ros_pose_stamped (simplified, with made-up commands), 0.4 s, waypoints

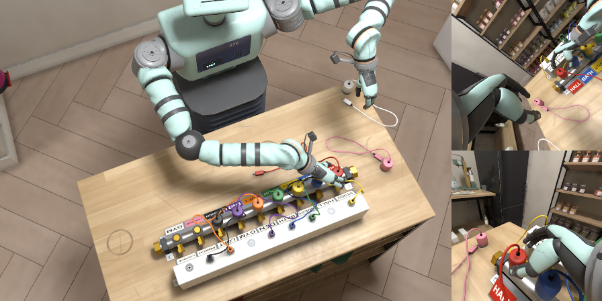R 576 185 122, -12 61 -78, 96 26 6, 52, tips 14 6 105, 20 71 105, 5 72 105. L 443 309 277, 0 0 -100, -100 0 0, 20, tips 12 -17 105, 13 -61 106, 5 -36 62. Base. Camera 970 -275 1572, -38 11 -92, 37 93 -4
right_pose: {position: {x: 0.5756, y: 0.1850, z: 0.1220}, orientation: {x: -0.568, y: -0.754, z: -0.221, w: 0.244}}
right_gripper: {position: 0.0523}
right_thumb: {thumb_x: 0.0141, thumb_y: 0.0064, thumb_z: 0.1046}
right_index: {index_x: 0.0196, index_y: 0.0710, index_z: 0.1054}
right_middle: {middle_x: 0.0046, middle_y: 0.0716, middle_z: 0.1054}
left_pose: {position: {x: 0.4426, y: 0.3092, z: 0.2774}, orientation: {x: 0.708, y: -0.707, z: -0.001, w: 0.001}}
left_gripper: {position: 0.0197}
left_thumb: {thumb_x: 0.0125, thumb_y: -0.0167, thumb_z: 0.1046}
left_index: {index_x: 0.0132, index_y: -0.0614, index_z: 0.1055}
left_middle: {middle_x: 0.0052, middle_y: -0.0364, middle_z: 0.0624}
base: {forward: 0.0000, left: 0.0000, turn_left: 0.000}

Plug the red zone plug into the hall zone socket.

right_pose: {position: {x: 0.5783, y: 0.1692, z: 0.1695}, orientation: {x: -0.567, y: -0.754, z: -0.221, w: 0.245}}
right_gripper: {position: 0.0531}
right_thumb: {thumb_x: 0.0130, thumb_y: 0.0063, thumb_z: 0.1044}
right_index: {index_x: 0.0196, index_y: 0.0719, index_z: 0.1054}
right_middle: {middle_x: 0.0056, middle_y: 0.0719, middle_z: 0.1049}
left_pose: {position: {x: 0.4426, y: 0.3092, z: 0.2772}, orientation: {x: 0.708, y: -0.707, z: -0.001, w: 0.001}}
left_gripper: {position: 0.0199}
left_thumb: {thumb_x: 0.0126, thumb_y: -0.0165, thumb_z: 0.1046}
left_index: {index_x: 0.0132, index_y: -0.0614, index_z: 0.1056}
left_middle: {middle_x: 0.0052, middle_y: -0.0368, middle_z: 0.0618}
base: {forward: -0.0001, left: -0.0001, turn_left: 0.000}
